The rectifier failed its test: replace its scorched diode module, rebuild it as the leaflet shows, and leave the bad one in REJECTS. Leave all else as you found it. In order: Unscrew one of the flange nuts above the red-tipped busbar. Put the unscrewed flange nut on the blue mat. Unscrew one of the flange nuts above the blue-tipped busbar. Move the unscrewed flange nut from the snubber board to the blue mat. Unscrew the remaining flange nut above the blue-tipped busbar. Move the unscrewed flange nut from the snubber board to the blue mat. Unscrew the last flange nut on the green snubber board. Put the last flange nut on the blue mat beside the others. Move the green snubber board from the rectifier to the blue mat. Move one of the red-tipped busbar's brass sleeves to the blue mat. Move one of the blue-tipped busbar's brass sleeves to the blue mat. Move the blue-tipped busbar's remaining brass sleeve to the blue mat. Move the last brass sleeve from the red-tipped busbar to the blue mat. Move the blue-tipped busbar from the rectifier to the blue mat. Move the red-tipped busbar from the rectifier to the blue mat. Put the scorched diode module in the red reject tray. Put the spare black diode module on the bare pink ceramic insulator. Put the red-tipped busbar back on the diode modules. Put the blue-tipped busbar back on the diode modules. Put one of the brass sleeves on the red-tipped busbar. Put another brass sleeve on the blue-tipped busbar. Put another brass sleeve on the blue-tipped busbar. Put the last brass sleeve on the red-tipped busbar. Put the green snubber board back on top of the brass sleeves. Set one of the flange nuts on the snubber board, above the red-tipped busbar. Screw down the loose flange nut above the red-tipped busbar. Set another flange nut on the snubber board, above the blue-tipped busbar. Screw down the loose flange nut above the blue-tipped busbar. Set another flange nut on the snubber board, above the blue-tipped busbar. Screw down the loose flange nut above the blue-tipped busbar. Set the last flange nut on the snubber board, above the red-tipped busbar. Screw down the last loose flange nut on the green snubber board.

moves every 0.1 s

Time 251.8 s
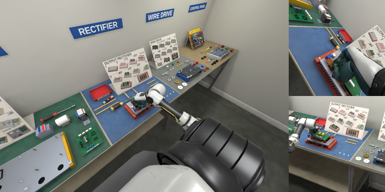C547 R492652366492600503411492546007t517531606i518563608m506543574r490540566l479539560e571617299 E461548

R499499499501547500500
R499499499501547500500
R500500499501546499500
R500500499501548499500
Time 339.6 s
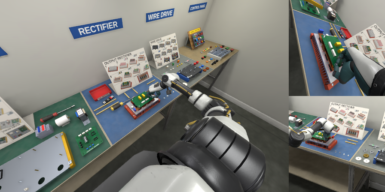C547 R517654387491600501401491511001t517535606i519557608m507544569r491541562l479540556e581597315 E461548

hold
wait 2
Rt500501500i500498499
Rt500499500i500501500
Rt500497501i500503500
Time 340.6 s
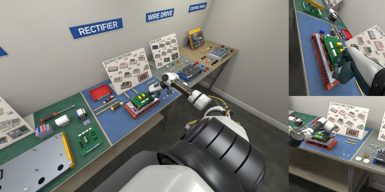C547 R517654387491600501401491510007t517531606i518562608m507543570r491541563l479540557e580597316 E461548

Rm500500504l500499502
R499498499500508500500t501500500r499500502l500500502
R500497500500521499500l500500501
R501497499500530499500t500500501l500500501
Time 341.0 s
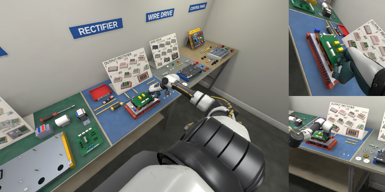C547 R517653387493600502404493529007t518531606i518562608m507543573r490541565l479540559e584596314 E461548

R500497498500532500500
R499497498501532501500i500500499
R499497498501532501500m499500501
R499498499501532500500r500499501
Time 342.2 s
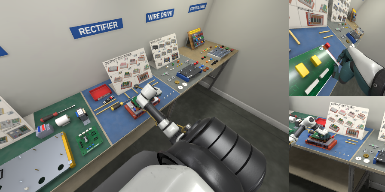C547 R519653387503600507555492583006t517532607i518563608m506543574r490540566l479539559e547628295 E461548

R497500498500523498500
hold
R500499498
Rt500501500i500499500
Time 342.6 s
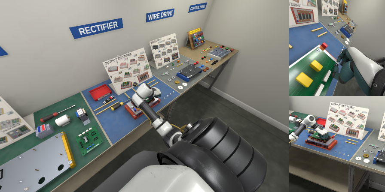C547 R518653386506600507564491576006t517532607i518563608m506543574r490540566l479539559e539628296 E461548

Rt500505500i500495501
Ri500495500
Ri500495500
Rt501497500i501494500
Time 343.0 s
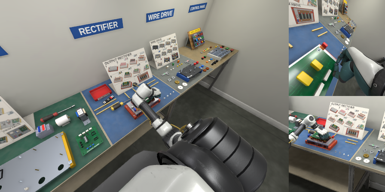C547 R518653386506600507564491577001t517535607i518558609m506543574r490540566l479539559e539628296 E461548

Ri500499499
Rt501503497i501495496m500500499r500501498l500500499
Rt501509495i502492494m500500497r500500497l500500497
R499498499t501512494i502489494r500500497l501500497
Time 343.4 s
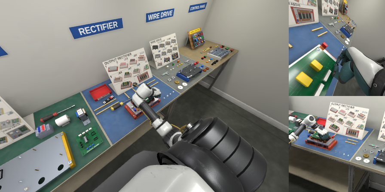C547 R518654386506600507564491577001t518534606i519557608m506543572r490540564l478539557e539628296 E461548

Rm500500497r500500497
Rt501512494i503488493m500500497r500500497l501501498
R500499500499485500500m500500497r500500497l501501498
R500499500499462500500m500500497r500500497l500500498
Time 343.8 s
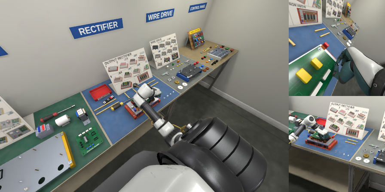C547 R519653386505600507552492585000t518535606i518557608m506543569r490540561l479540555e542628296 E461548

R501499501500445501500t501511494i502489493m500500497r500501497l500500498
R500499501500440501500t501508496i502490495m500500497l500500498
R499499500500443501500t500506497i501493496m500501498l500501499
R498499500500448501500t499503499i501496498m500501500r500501500
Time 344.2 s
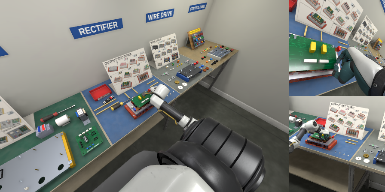C547 R518653387498600508473492596001t519535606i518557608m506544565r490541558l478541553e573617297 E461548

R498499499500453501500m500500502r500501501l500500502
R498499499500459500500m500500503r500500502
R498499499500464500500i501495497r500500502l501499502
R499499499499467501500i501494497m500500502
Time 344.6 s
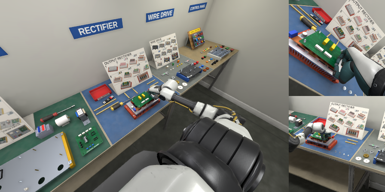C547 R517654387494600506425492566000t517535606i519557608m506544568r490541560l479540555e588599306 E461548

R499499500499468501500r500500501
R499499500500467500500l500500501
R499499499500467500500
R499499499500467501500
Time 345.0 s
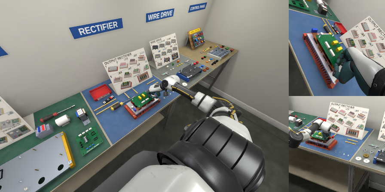C547 R517653387492600502404492525000t517535606i519557608m506544569r490541561l479540556e585595313 E461548

R498498499500476501500
R499498499500489500500
hold
R500498498500500500500
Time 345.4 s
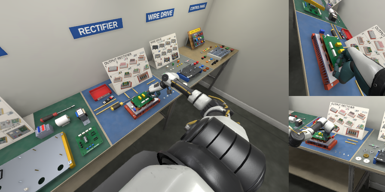C547 R517653387492600501401492510000t517535606i519557608m506544569r490541561l479540556e580597316 E461548

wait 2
Rt501502499i501495497
Rt500501500i500498499
Rt500499500i500501500
Rt500497500i500503500
R499499499t500495500i500504500
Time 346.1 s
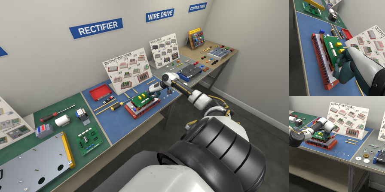C547 R517653387491600500401491510003t517534606i518558609m506544569r490541561l479540556e581597316 E461548

Rt500497500
Rt500499500i499503499m500500502r500500502l500500501
R500498500500509500500t500501500m500500503l500500502
R501497500500522499500m500499503r500499503
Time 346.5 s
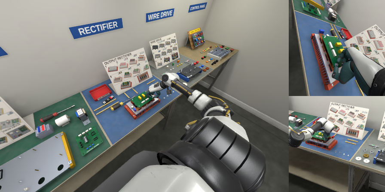C547 R517654387491600501401491514007t517531606i518562608m506544571r490541563l478540557e582597315 E461548

R501496499500530499500m500500502r500500502l500500502
R500496498501532500500m500500502r500500502
R499497498501532500500r500500502
R499498498500532500500l500499501
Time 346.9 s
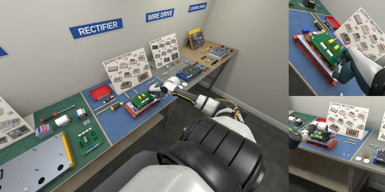C547 R517653387494600504417492555006t517532606i518563608m506543573r490541565l478540559e589594310 E461548

R499498499500533501500m500500501
R499499499501535500500l501499501
R499499499501540500500
R500499499500544499500
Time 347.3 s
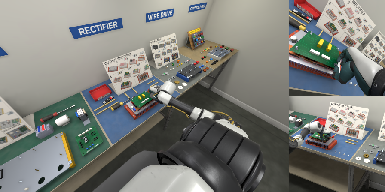C547 R517652387496600507455491589006t517532606i518563608m506543574r490540566l479539560e584607301 E461548

R500500499500550499500
R499500498500556499500
R499501497500559499500
R498502497499560499500
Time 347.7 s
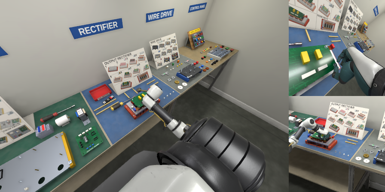C547 R519653387501600509530491595006t517532606i518563608m506543574r490540566l479539560e555626294 E461548

R497502497499543498500
R497500498499520498500
hold
hold
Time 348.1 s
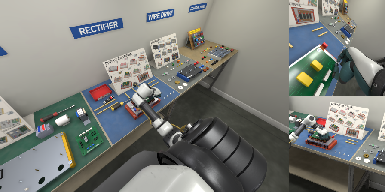C547 R519653386506600506564491577006t517532606i518563608m506543574r490540566l479539560e540628296 E461548

R500498498500500500500
R499498499
Rt500505500i500495500
hold
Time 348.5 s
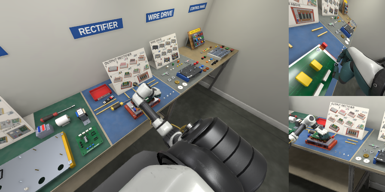C547 R518653386506600506564491577005t517533606i518562608m506543574r490540566l479539560e539628296 E461548

Ri501495500
Rt501498500i501495500
Ri501495500
Rt500501498i500497498l500500499
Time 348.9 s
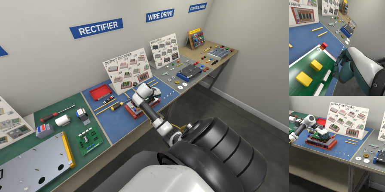C547 R519653386506600506564491577002t518533606i519557609m506543574r490540566l479539560e539628296 E461548

Rt501507496i501494495m500500497r500500497l500500498
Rt501512494i502490493l501500497
R499499499500493500500m500500497r500500497
R500499500500471500500t501512494i502487492m500500497r500500497l501500497
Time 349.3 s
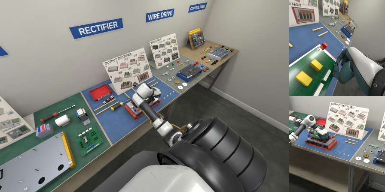C547 R519653386505600506561492579001t518534606i519557608m506543571r490540563l479539557e540628296 E461548

R500499501500451500500m500500497
R500499502500442500500i501487492m500500497r500500497l500500498
R498499502500442501500t503512494m500500497r500500497l500500498
R498499501500446501500
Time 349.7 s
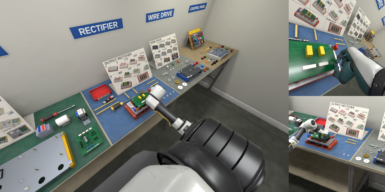C547 R518653387500600508490492599000t516535606i519556608m506543567r491540560l479539554e569620296 E461548

R498499500500450501500m500500497r499501497l500501498
R498499499500457501500
R498498499500463501500
R498499499499467500500m500501498r500501499l500501499
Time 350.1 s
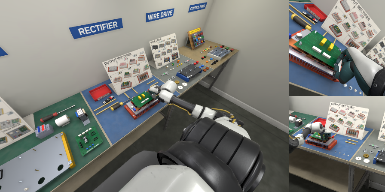C547 R517653387495600506433492574000t517535606i518557608m506543564r490541557l479540552e587600305 E461548

R498499499499468500500
R498499498500467501500
R499499498500467501500t502511494m500501500r500501499l500501499
R499499498500467500500
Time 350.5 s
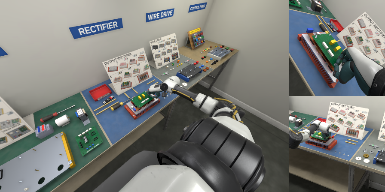C547 R517653387492600503407492535000t517535606i518557608m506544563r490542557l478541551e586594312 E461548

R498499498500472500500
R499498498499483501500
hold
hold
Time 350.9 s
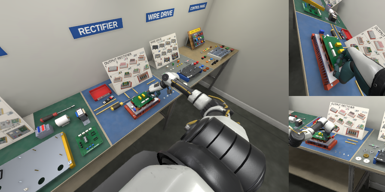C547 R517653387491600500401491509001t517535606i518557608m506545563r490542556l478542551e580597316 E461548

Rt502510495i502489494r500501500
Rt501504498i501495498
Rt500499500i500501500r500499500
R499499498t500497501i500503500r500499500
Rt500495501i499505500
hold
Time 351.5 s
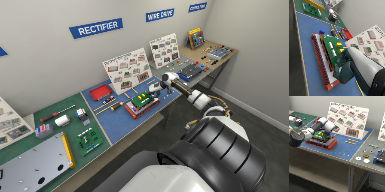C547 R516653387491600500401491510005t516532607i518559608m506545563r490542556l478542551e580597316 E461548

Rt501498499i500504499m500500501r500500501l500500501
Rt501501499i500502499m500499505r500500503l500499503
R500498500501501500500m500500506r500499504l501497504
R500498500501511499500m500500506r500498507l501498505
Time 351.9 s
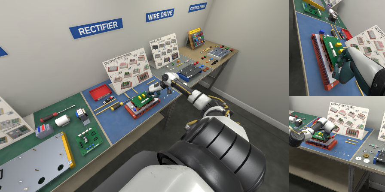C547 R516653387491600500401491510007t517531606i518563608m506544567r490542559l478540553e580597316 E461548

R501497499500523499500m500500505r500499505l500499503
R501496498500530500500m500499505r500500504l500500502
R500496498500532500500r500500502l500500502
R499497498500533500500i500499500r500500502
